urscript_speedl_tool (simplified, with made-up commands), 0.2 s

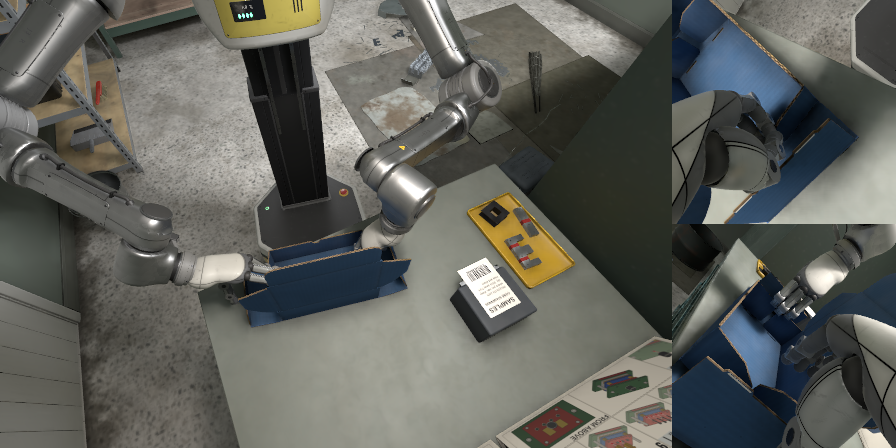R -196 688 251, 34 92 -18, 93 -30 22, 102, tips 9 -8 133, 25 109 136, 7 111 135, -11 111 132. L 108 693 337, 48 88 -1, 88 -48 7, 0, tips 26 -84 110, 23 -94 114, 5 -91 120, -14 -84 114. Base. Camera 766, -3 86 51, 100 3 0

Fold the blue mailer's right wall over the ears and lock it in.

right: speedl(in_tool([0.035, -0.023, 0.127, 0.00, 0.00, 0.00]), a=5)
right: rq_move(4)
right: set_thumb([0.000, 0.000, 0.000])
right: set_index([0.000, 0.000, 0.000])
right: set_middle([0.000, 0.000, 0.000])
right: set_ring([0.000, 0.000, 0.000])
left: speedl(in_tool([-0.002, 0.000, 0.003, 0.00, 0.00, 0.00]), a=5)
left: rq_move(255)
left: set_thumb([0.000, 0.000, 0.000])
left: set_index([-0.004, -0.017, 0.004])
left: set_middle([0.000, 0.000, 0.000])
left: set_ring([0.000, 0.000, 0.000])
set_base([0.000, 0.000, 0.00])
